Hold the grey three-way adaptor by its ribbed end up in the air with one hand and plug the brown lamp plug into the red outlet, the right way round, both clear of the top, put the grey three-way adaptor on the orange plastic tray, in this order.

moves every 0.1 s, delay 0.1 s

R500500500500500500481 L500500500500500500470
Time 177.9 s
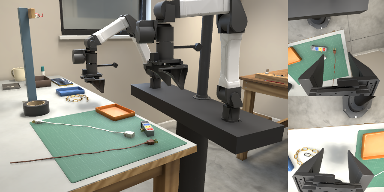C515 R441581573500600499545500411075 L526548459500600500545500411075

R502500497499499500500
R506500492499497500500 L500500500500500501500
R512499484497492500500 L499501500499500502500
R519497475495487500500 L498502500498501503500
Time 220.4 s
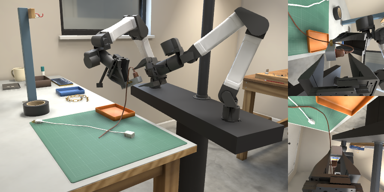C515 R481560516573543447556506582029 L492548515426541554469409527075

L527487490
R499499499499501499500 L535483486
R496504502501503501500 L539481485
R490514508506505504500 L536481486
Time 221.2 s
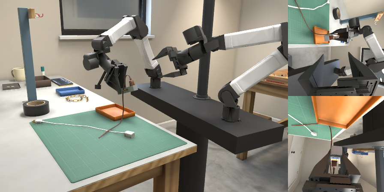C515 R473571522563558447565500576029 L514536507427541554469409527075

R475528521511511511500
R478526519510510510500
R482520515508508508500
R487512510505506506500
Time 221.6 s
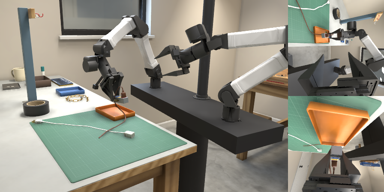C515 R464583531546574451574498567029 L515535507427541554469409527075

R492506506502504504500
R495502504501502502500
R497500502500501502500
R498498501
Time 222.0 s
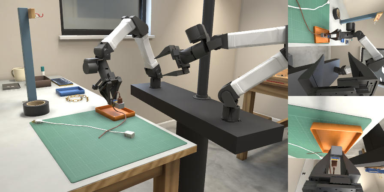C515 R461586533541578453577498564029 L515535507427541554469409527075

R498498501
R499497500499501500500
hold
hold
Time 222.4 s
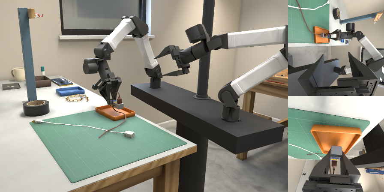C515 R461587534540579453577498563029 L515535507427541554469409527075

hold
R499498499499498501500
R499499500498496501500
R499501501498493501500
R501504500498489500500
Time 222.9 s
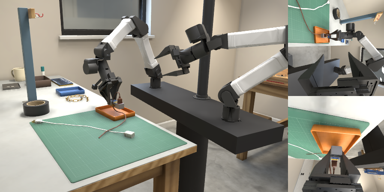C515 R461587535542579455574500568029 L515535507427541554469409527075

R501506500498488500500
R502507499498488500500
R501508500498491500500
R500509500499494500500
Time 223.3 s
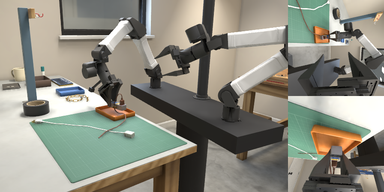C515 R462591535548578460563501578029 L515535507427541554469409527075

R501511499
R500513500499499500500
R501512500
R503508500
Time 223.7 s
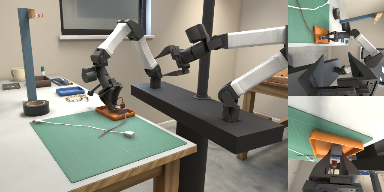C515 R462595535548578461560502580029 L515535507427541554469409527075

R502504499
hold
hold
R500500500500500500500
hold
hold
R500501499
R500501499500500500519
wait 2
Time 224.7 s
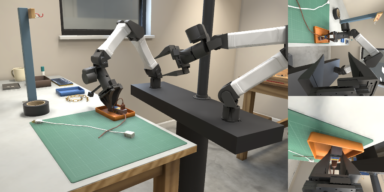C515 R462595535549578462560502580046 L515535507427541554469409527075

hold
R499499500
R498494501
R497485502
R492469504
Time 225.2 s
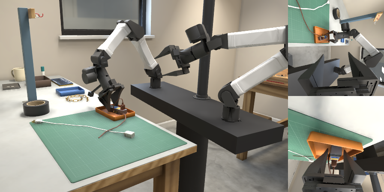C515 R462594536549578462560501580048 L515535507427541554469409527075

R488456506
R485450506
R487454507
R491467506
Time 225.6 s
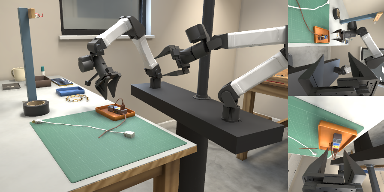C515 R457577538549578461561502580048 L515535507427541554469409527075

R496479505
R498489503
hold
hold
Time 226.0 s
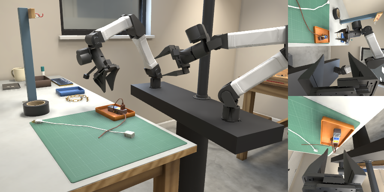C515 R457572540550578462561501580048 L515535507427541554469409527075

hold
hold
hold
hold
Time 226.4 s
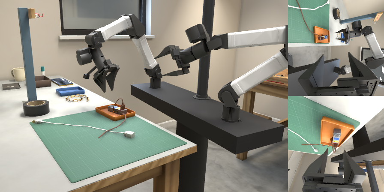C515 R457572539550578462561500580048 L515535507427541554469409527075

hold
hold
hold
hold
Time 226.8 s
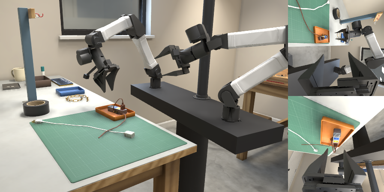C515 R457572539550578462561500580048 L515535507427541554469409527075

done
